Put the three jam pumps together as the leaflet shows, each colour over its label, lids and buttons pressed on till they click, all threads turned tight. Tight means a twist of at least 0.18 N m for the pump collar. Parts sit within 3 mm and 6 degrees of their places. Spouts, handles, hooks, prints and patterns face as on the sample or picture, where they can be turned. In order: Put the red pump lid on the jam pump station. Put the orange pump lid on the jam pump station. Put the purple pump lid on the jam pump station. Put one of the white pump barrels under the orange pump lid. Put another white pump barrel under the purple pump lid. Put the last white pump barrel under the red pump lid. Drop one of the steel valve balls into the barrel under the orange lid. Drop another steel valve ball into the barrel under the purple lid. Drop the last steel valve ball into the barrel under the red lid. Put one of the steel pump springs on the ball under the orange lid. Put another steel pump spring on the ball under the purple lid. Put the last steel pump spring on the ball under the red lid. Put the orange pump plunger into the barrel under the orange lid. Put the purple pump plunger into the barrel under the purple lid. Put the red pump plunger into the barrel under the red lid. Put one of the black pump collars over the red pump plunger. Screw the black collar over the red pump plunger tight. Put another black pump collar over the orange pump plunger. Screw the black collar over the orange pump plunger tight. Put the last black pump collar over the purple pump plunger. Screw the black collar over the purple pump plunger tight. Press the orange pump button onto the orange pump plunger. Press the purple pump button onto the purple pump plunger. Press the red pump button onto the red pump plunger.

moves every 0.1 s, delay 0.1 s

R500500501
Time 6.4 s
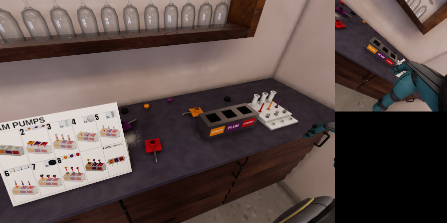C538 R606585317500600500497500600081t513490603i518589604m503590605e539549259

hold
R500501501e499495499
Re499489499
Re499483498
Re499479498
Re499477499
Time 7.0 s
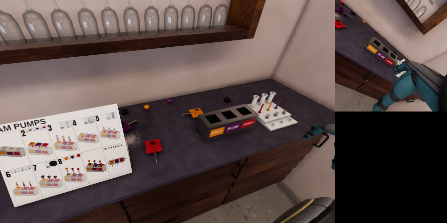C538 R606588317500600500497500600081t513490603i518589604m503590605e539548258

R500500501e499477499
Re499479500
Re500483500
R500499500
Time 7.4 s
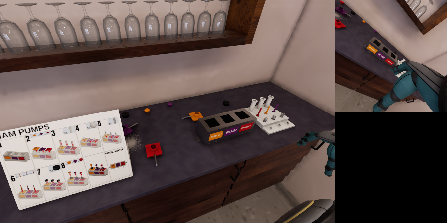C538 R606595318500600500497500600081t513490603i518589604m503590605e539549258

hold
R500499501
hold
hold
R491503505t500503501i500497501m500497500
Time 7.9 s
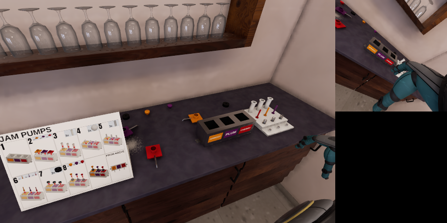C538 R606597317500600500497500600081t513490603i518589604m503590605e539549258

R481508510500499500500t500509501i500491501m500491500
R465515517t500512501i500489501m500488500
R452520523500498500500t500512500i500488500m500488500
R443523527500498500500t500511500i500490500m500488500
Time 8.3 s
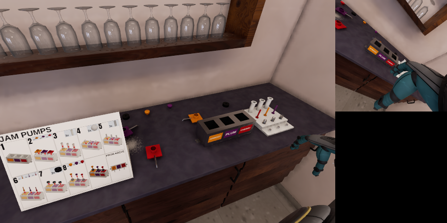C538 R599600321500600500497500600067t513499605i518579606m503580605e535550254

R438525529500497500500t500503500i500498500m500498500
R436526530t501515500i500491500m500494500
R435527531500497500500t500503500i500497500m500497500
R435527531t500510499i500494499m500496499
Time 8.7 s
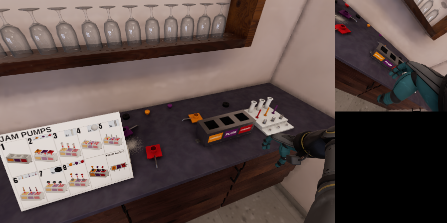C538 R580608330500600500494500600048t513510605i518570606m503572605e530551248

R435527530500497500500t500497500i500501500m500499500
R436527530t500497500
R436527530500497501500i500502500
R435527530
